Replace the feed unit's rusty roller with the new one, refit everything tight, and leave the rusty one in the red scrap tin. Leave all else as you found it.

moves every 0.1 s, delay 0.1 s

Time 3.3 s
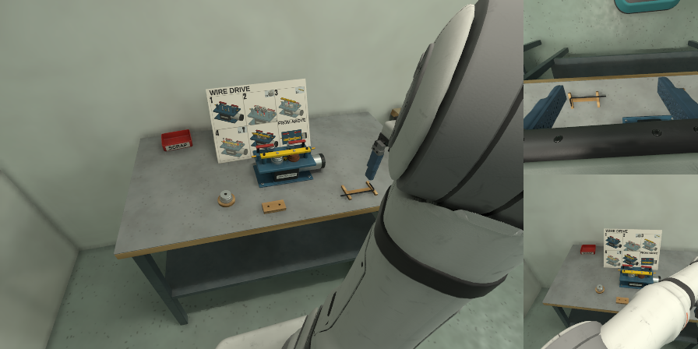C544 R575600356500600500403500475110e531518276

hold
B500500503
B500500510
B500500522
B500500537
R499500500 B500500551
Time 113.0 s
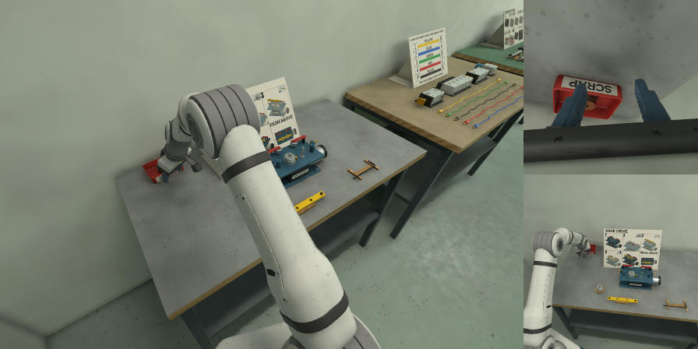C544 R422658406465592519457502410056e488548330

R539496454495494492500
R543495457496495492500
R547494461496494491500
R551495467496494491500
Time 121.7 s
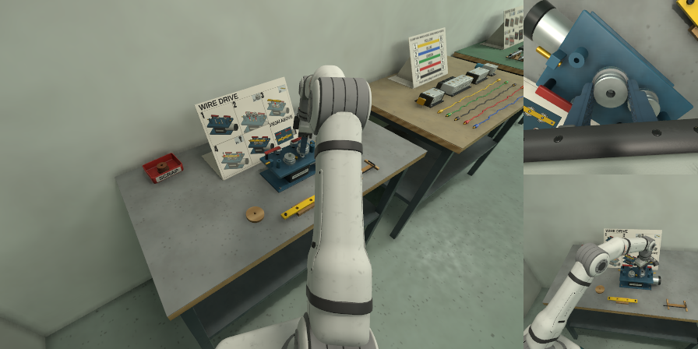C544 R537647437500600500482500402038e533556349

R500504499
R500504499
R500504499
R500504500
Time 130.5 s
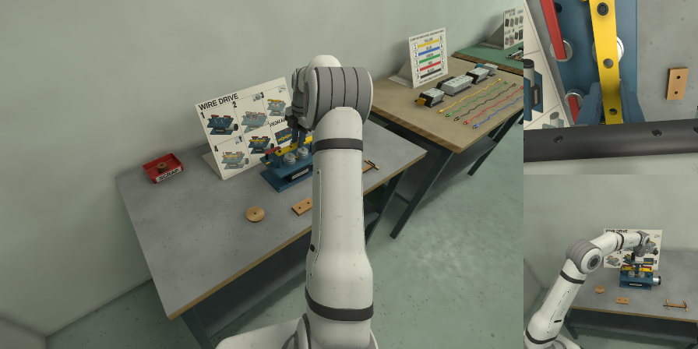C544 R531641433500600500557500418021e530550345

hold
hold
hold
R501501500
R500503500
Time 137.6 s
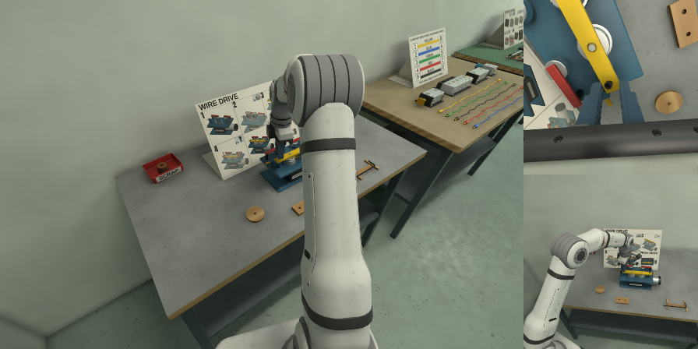C544 R514642421500600500508500400020e523543337

R500501500500529500500
R500502500500518500500
R500504500500507500500
R500504500
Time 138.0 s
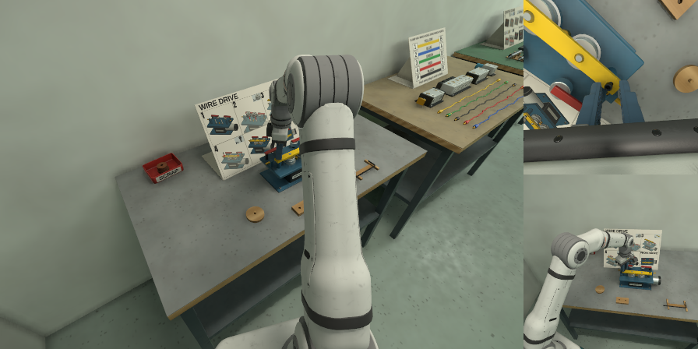C544 R514644421500600500485500401020e522543337

R500503500500500500480
hold
hold
hold
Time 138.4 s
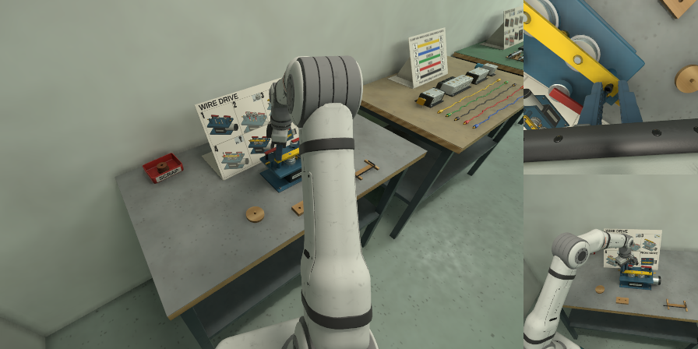C544 R514644421500600500485500401010e522543338

hold
hold
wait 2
R500500500500523500500
R500501500500547500500
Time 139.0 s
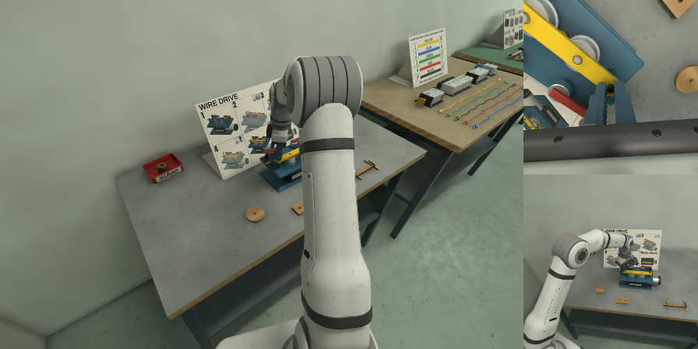C544 R514644421500600500473500404009e522543338

R500501500500557500500
R500501500500557501500
R500501500501557501500
R500501500500558500500
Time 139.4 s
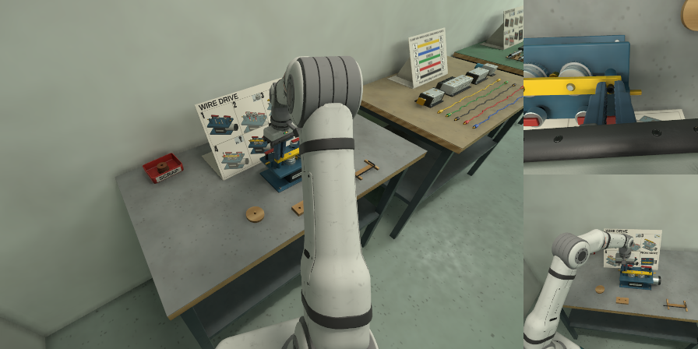C544 R514644421500600500410500456009e523543338

R500501500500558500500
R500501500500557500500
R500501500500557501500
R500501500500558501500
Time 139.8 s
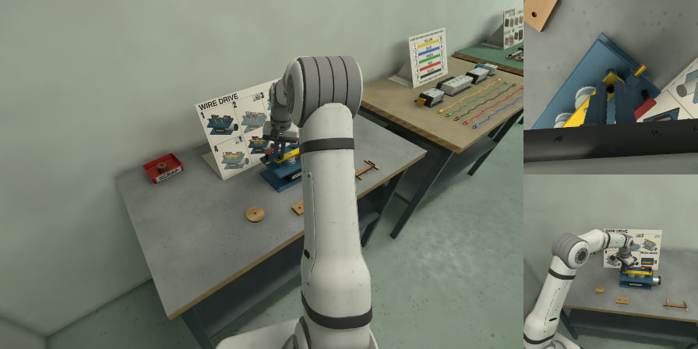C544 R514644421500600500408500538009e522543338

R500501500500558500500
R500501500500557500500
R500501500500557500500
R500501500500558500500
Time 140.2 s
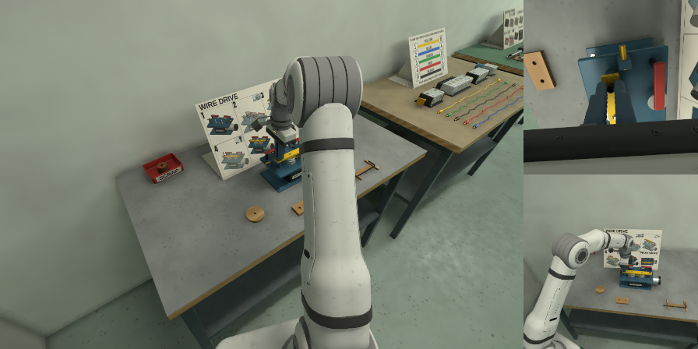C544 R514644421500600500468501595009e522544338

R500501500501558500500
R500501500501558500500
R500501500500557501500
R500501500500557501500
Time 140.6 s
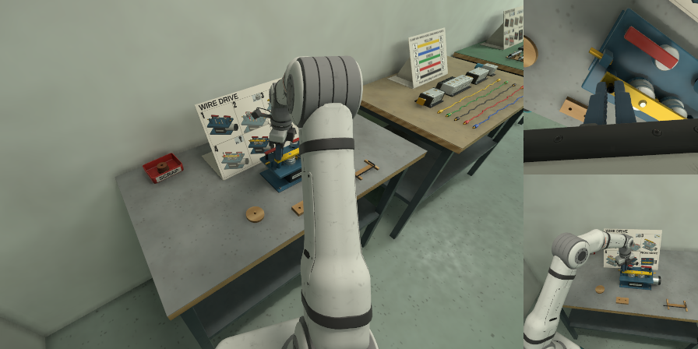C544 R514644421500600500550500587009e523543338

R500501500500558500500
R500501500500554500500
R500501500500533500500
R500501500500508500515
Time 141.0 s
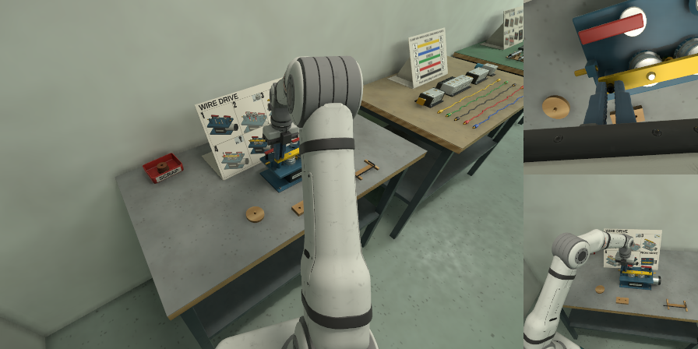C544 R514644421500600500594500534009e523543338

R500501500500477500507
R500501500500453500500
R500501500500441500500
R500500500500439500500
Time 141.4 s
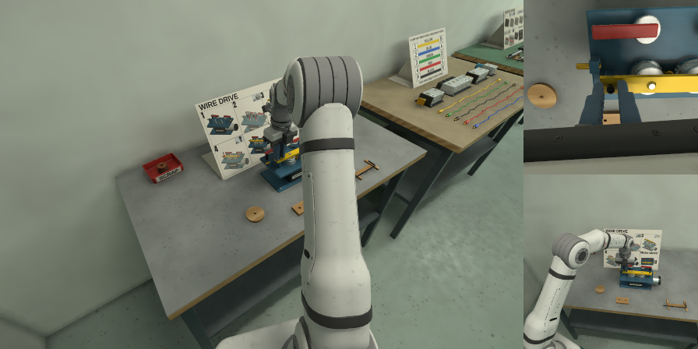C544 R514645421500600500563500578016e523544338

R500499500500439500500
R500499500500439500500
R500499500500439500500
R500500500500439500500
